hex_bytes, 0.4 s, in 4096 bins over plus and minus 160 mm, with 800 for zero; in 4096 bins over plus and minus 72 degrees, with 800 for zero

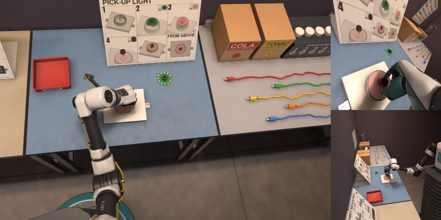R -53 1004 428, -1 100 -1, 77 1 64, 11, tips 16 28 124, 15 65 125, 7 44 68, -9 40 60, -21 39 55. Base. Camera 1075, 11 92 36, 99 -12 0

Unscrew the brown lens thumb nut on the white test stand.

7F98067FD7F08012DFFFF7F381D7F88007F37F98018017CE80180B7ED7F480E7DE800800800
